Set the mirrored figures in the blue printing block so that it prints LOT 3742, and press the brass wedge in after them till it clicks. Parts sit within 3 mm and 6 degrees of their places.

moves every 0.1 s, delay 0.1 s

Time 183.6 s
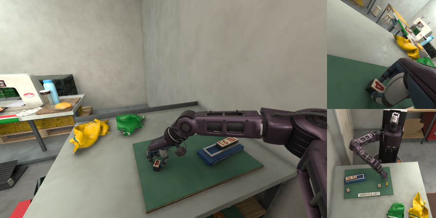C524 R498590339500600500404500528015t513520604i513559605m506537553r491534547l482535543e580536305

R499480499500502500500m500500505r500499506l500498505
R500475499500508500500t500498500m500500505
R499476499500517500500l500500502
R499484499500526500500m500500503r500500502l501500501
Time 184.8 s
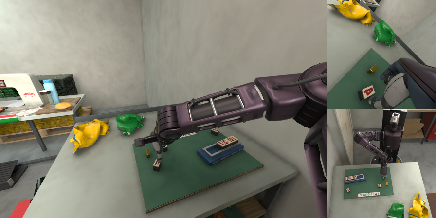C524 R499580339500600500476500597027t513512604i512567605m506537562r492533555l482533550e568514298

R499499499500537500500
R499499499500531500500e466486496
R499500499500524500500
R499500500500514499500
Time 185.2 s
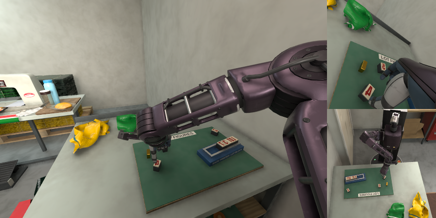C524 R499580339500600500523500597027t513512604i512567605m506537562r492533555l482533550e554509298

hold
hold
hold
R499509498501499500500
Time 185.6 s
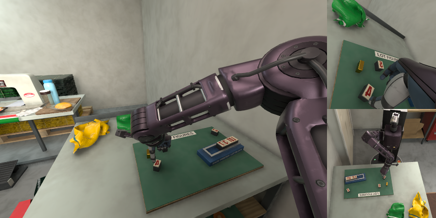C524 R499580339500600500531500595027t513512604i512567605m506537562r492533555l482533550e550508297

R499518498501498501500
R499522499
R499520500
R499515499
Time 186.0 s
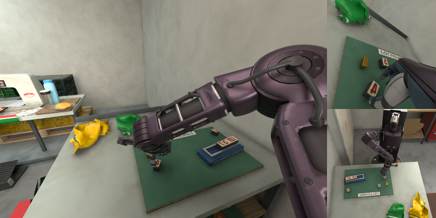C524 R498587339499600500529500596027t513512604i512567605m506537562r492533555l482533550e550510299

R499510499
R500505499
hold
R499500499
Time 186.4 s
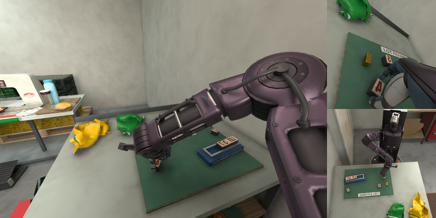C524 R498590339499600500529500596027t513512604i512567605m506537562r492533555l482533550e549512301

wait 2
Rt500505500i500495500
R499501499500500499500
Ri500495500
Rt499504500i500494500
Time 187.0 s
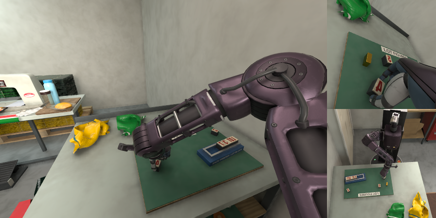C524 R498591339500600500529500596021t513516604i512563605m506537562r492533555l482533550e548512301

Ri500494500
R500499499t500504500i500494500
R500498499t501504499i501495499e499497497
R499496499t502510498i502490497m500500498r500501498l500500498
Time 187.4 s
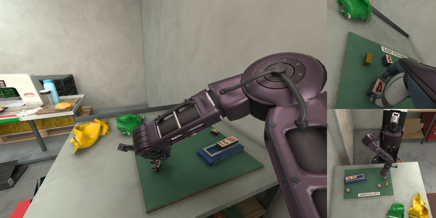C524 R499591339500600500529500596018t512517605i512559606m506537562r492533555l482533550e548512301

R499490499t501515496i502485495m500500497r500500497l501500498
R499483500i502486496
R499478500t501516496i502486496m500500497r500500498l501501498
R501476500r500500498
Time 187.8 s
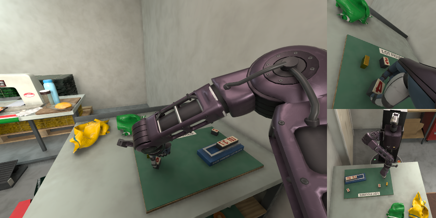C524 R498586339500600500529500596016t513518604i513558605m506537559r492533552l482533548e549510300

R510476502500497500500m500500497r500500498l500500498
R521478505500492500500
R535485509500487500500m500500497r500500498l500500498e547502489
R544494512500484500500e559515492
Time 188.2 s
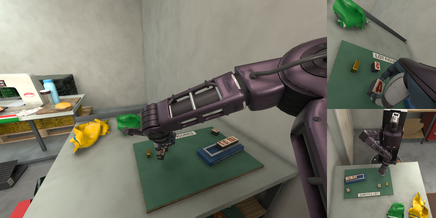C524 R504577340500600500523500597016t513518604i513558605m506537556r492533550l482533546e556508296

R548499513500482500500e566528493
R549501514500482500500m500501498r500501498l500501499e567539492
R549500514500482500500e562544489
R549499513500482499500e554543485
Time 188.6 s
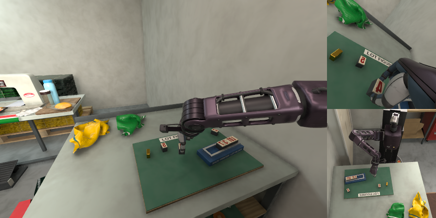C524 R521577345500600500502500600016t513518604i513558605m506537554r492534549l482534544e581517293

R549499513500482499500e544537481
R548500513500482499500e536530478
R548500513500482500500e529527479
R547499513501482500500r500501499l500501499e523524482
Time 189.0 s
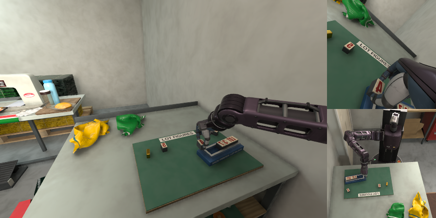C524 R543577351500600499474500597017t513518604i513558605m506538553r492534548l482534544e599532286

R540499511501485499500e516518487
R531500509501488499500e509512493
R516500504500493499500
hold
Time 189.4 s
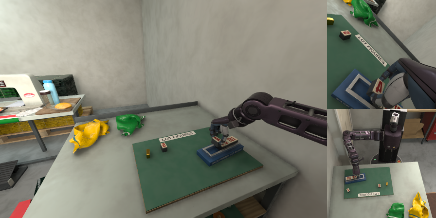C524 R558577356500600500456500590017t513518604i513558605m506538553r492535547l482535543e606540280

hold
hold
R498507500
R498514500500501500500
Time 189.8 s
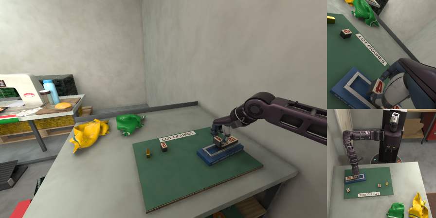C524 R559577356500600500455500589017t513518604i513558605m506538553r492535547l482535543e606540280

R498516500
R500512500e503510500
R502510500
R503508501
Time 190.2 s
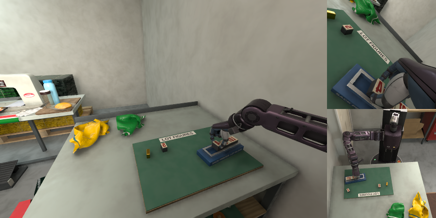C524 R559583356500600500456500590017t513518604i513558605m506538553r492535547l482535543e607543280

R501505500
R499503499
hold
Rt502515496r499501500
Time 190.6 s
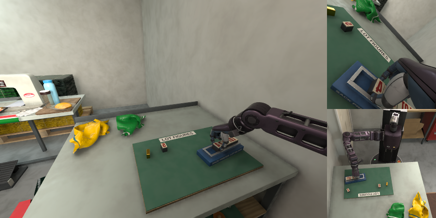C524 R559585356500600500456500590017t513519604i513558605m506538553r492535547l482535543e607545280

hold
hold
R499500500t501508499i501493499
Rt499500500i500499500r501500500
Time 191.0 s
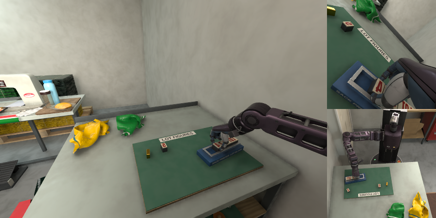C524 R559585356500600500456500590017t513519604i513558605m506538553r491536547l481535543e607545280

Rt499498500i500502500
R499499499t500496500i500504500
R499498499t500496500
R499496499t500498500i500503500m500500501r500499501l500500501
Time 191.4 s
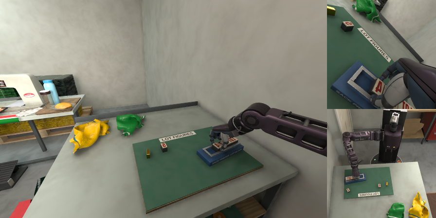C524 R559585356500600500456500590021t513516604i513561605m506538553r492536547l482535543e607545280

R499488499t500499500i500503500m500499504r500498503l500499503
R500480500500501500500m500500505r500498505l501497503
R502478506500506500500m500500505r499500504l500499503
R503481513500513500500m500500505r499500503l501498503
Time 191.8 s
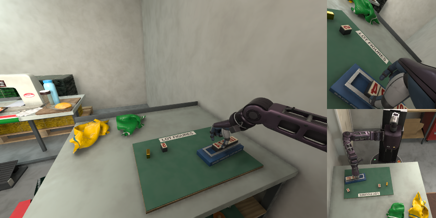C524 R559580356500600500457500590025t513514604i513565605m506538557r492534551l482533546e607544280

R506489521500521500500
R508496525500526499500m500499503r500500502l501499502
R509503528500529499500e483487516
R508506529501530500500r500500502
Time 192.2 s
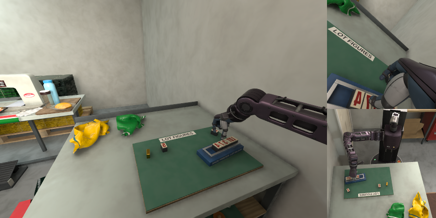C524 R562576365500600499485501599024t513514604i513565605m506537562r492534554l482532548e603539285

R509507529501530500500l500500501
R509508528501530499500
R509506528500529499500
R509502529500529499500l500501501
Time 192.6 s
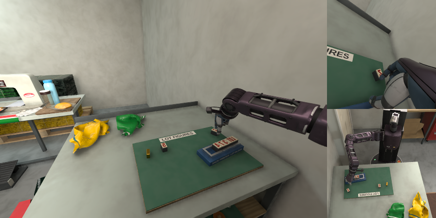C524 R566579377500600500526500596024t513514604i513565605m506536562r492534555l482532550e594535293

R509500529500529500500e463496527
R509500528501529499500
R507499523501525499500
R505500517501518499500
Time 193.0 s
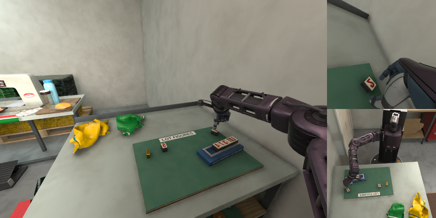C524 R570580387500600499558501581024t513514604i513565605m506536562r491534555l482533550e580534304

R503499509500510500500
R500499503500504500500
hold
hold
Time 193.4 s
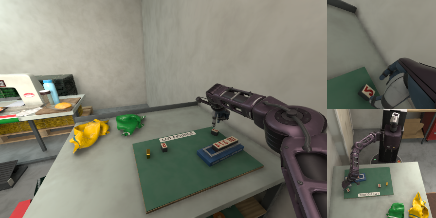C524 R571580392500600499572501570024t513514604i513565605m506536562r491534555l482533550e571537309

hold
hold
hold
R500499498
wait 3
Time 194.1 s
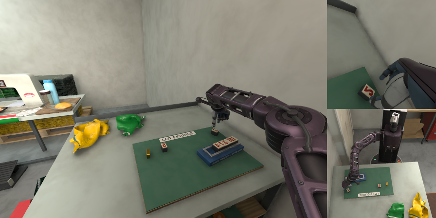C524 R572580392500600500571500570024t513514604i513565605m506536562r491534555l482533550e572536309

R499508499i500499500
R499517499t500505500i500495500l500500499
R499522499t500503500i500497500
R499520499t500506499i500495499
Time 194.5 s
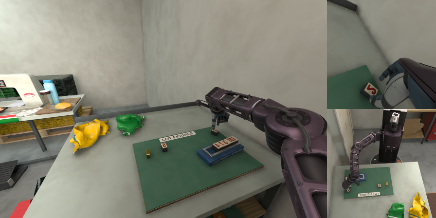C524 R571584392500600499571500570021t513516604i513562606m506536562r491534555l482533550e572538309

R500515499t499500500i499500500
R500509499l500500501
hold
R499501499
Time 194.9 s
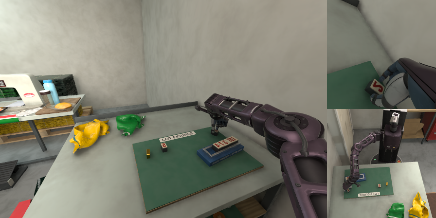C524 R572590392500600500571500570019t512517604i512561605m506536562r491534555l482533550e573541309

hold
Rl501500500
hold
Rt500505500i500494500
R499499499501499500500
R499500499i500494500
Rt500504500i500494500
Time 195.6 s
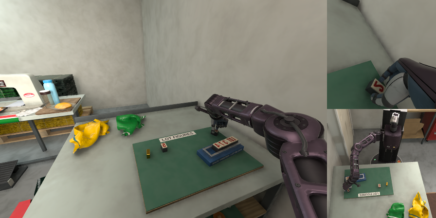C524 R572590392500600500571500570014t512520604i512557606m506536562r491534555l482533550e574541309

Ri501494500
Rt500499500i500498499
R499498498t501505499i501493498m500500499l500500499
R499497498t501511497i502488496m500500497r500500498l500500498
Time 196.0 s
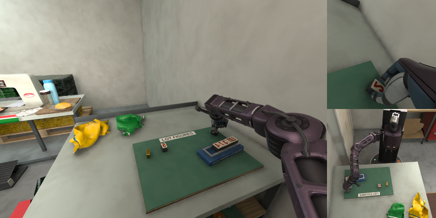C524 R572591392500600500571500571011t512522605i513554606m506536562r491534555l482533550e574541309

R499493499t502516495i503485495
R500487499m500500497r500500498l501500498
R497481497500496500500t501515496m500500497r500500498l501500498e501489496
R492477492500489500500r500500498
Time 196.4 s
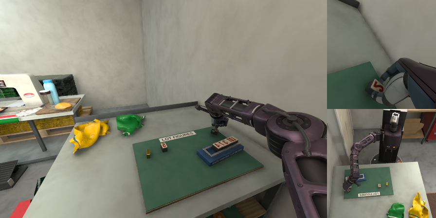C524 R572588392500600500571500571009t513523604i514552605m506537559r492534553l482533548e574540309

R485481486500479500500i501485495m500500497r500500498l500500498
R480489481500470500500
R477497478500465500500t502515496m500500497r500500498l500500498
R476499477500463500500e529501480
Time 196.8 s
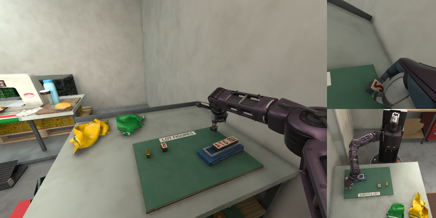C524 R567582388500600500551500586009t512523604i513552605m506537556r492534551l482533546e581535304

R476499477500462500500r500500498l500501498e525503482
R475499477500462500500m500501499r500501498
R475499477500463501500
R476500477500463501500
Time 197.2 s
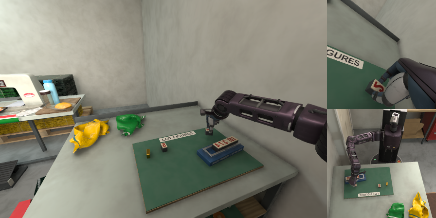C524 R557581379501600501501499600009t512523604i513552605m506537554r492534549l482534544e591536296

R476500477499462501500
R476500477499462500500
R476499477500463500500e503507500
R475499477500462500500t502515496r500501499l500501499e500506502
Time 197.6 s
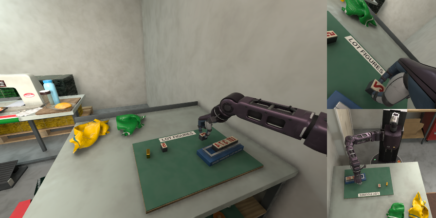C524 R548581370500600500452500588009t512523604i513552605m506538553r492534548l482534544e596541294

R475499477500463501500e497507506
R475500477499462501500e495507507
R476500477499463500500
R476500478499463500500
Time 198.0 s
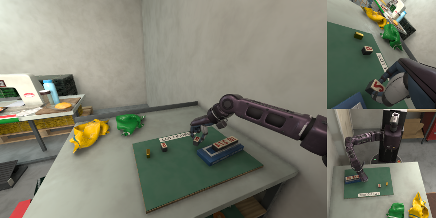C524 R538581361500600501415499552009t513523604i513552605m506538553r492535547l482535543e595543295

R478501480500466500500
R481503483500472500500
R487509488500481500500
R494518494
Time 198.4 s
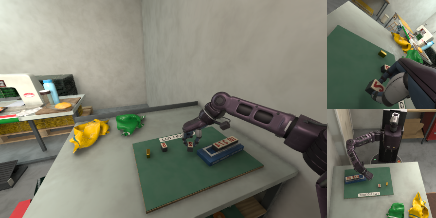C524 R530582353500600500400500509009t513523604i513552605m506538553r492535547l482535543e591545300

R499521498
R500517499500500500500
R499509499
hold
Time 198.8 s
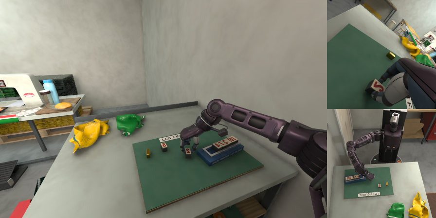C524 R528588352500600500400500501009t513523604i513552605m506538553r492535547l482535543e590549301

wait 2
R500500499t501508498i501493498
Rt499500500i500499500
Rt500498500i500502500
R499499499t500496500i500504500
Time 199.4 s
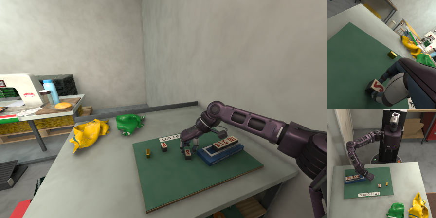C524 R528590352500600500400500501011t512522604i513553606m506538553r492535547l482535543e590549301

R499498499t500490500i500512500m500500502r500500501l500500501
R499496499t500489500i500513500m500499504r500498503l501498502
R499488499t500494500i500509499m500500505r500499505l500499503e499492499
R499480499500501500500i500503499m499500505l501498503e498488499
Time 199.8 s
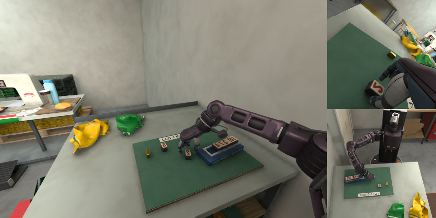C524 R528589352500600500400500501027t512512604i513566606m506537556r492534549l482534544e590549301

R499474499500508500500m499500505r500500502l500499504
R499476499500516500500r500500502
R500484499500526500500l500500502
R500493499500532500500m500500501r500500502l500500502
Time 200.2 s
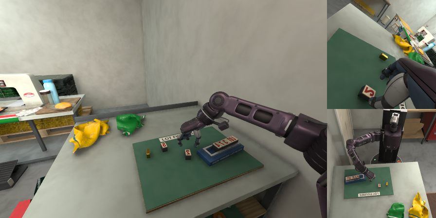C524 R528580352500600500401500516027t512512604i513567605m505537562r492534553l482533548e591544299

R499498499500536500500
R499500499500537500500r500500502e508485487
R499500499500537500500
R499499499500537500500
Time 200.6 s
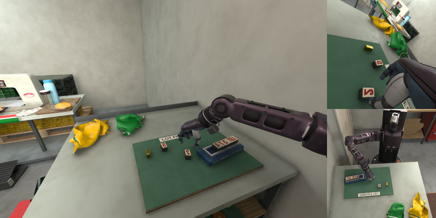C524 R528580352500600500417500555027t512512604i513567605m505537562r492534555l482533550e595540294

R499499499500537500500
R499499500500537500500
R499499500500537500500
R499500500500536500500
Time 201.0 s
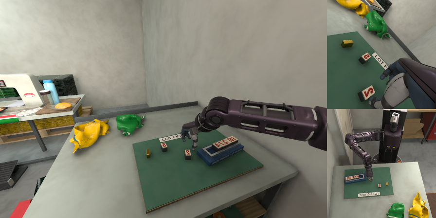C524 R529580352500600500459500591027t512512604i513567605m505537562r492534555l482533550e594534292

R499499499500531500500e485485506
R499500499500524500500
R499499499500514500500
hold
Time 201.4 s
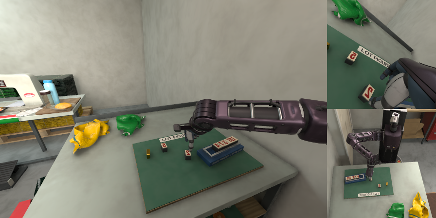C524 R529580352500600500495500600027t512512604i513567605m505537562r492534555l482533550e589529295

R499500500500501500500
hold
hold
R500509498
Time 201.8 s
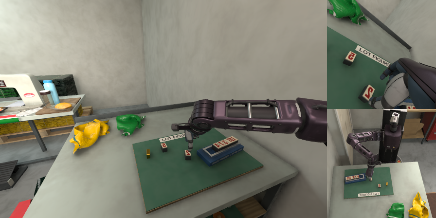C524 R528580352500600500500500600027t512512604i513567605m505537562r492534555l482533550e588528295

R500518498500501500500
R500522499
R500520499
R499515499
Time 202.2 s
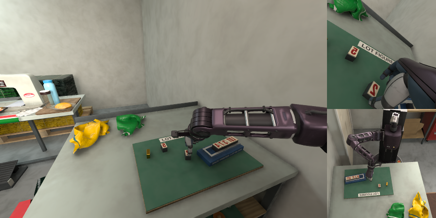C524 R529587352500600500501500600027t512512604i513567605m505537562r492534555l482533550e588531296

R499510499
R499505499
hold
hold
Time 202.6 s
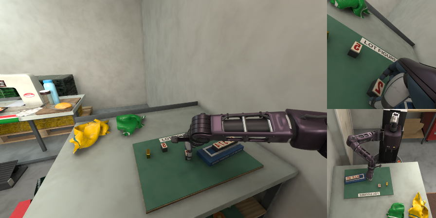C524 R529590352500600500500500600027t512512604i513567605m505537562r492534555l482533550e588533297

hold
R500500500t500505500i500495500
hold
R500501500t500505500i500495500
Rt500504500i500496500
Rt500504500i500496500
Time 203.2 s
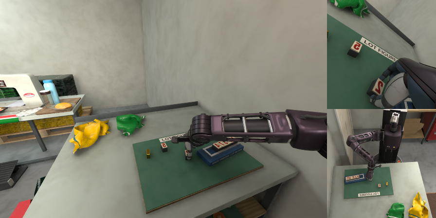C524 R529591352500600500500500600021t513516604i513562605m505537562r492534555l482533550e588533297

R499498499t500504500i500496500
R499497499t500502500i500499500
R499495499t501507499i501493499m500500499r500500499l500500499e499495498
R499490499t501512497i501487497m500500497r500500497l501500498
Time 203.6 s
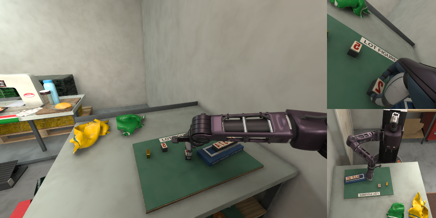C524 R529591352500600500501500600018t513518605i513561605m505537562r492534555l482533550e588533297

R499484499t501514496i502485496
R499478499t501515496i502484496m500500497r500500498l501501498
R500476499m500500497r500500498l501500498
R506475500500497500500r500500498l500500498
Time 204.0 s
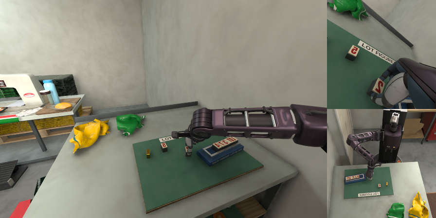C524 R529585352500600500501500600016t513520604i513559605m505537559r492534553l483533548e588530296

R513478500500493500500m500500497r500500498l500500498
R521486501500488500500
R527494501501485500500t501515496m500500498r500500498l500500498
R530498501501484500500m500500498r500500498e526516480
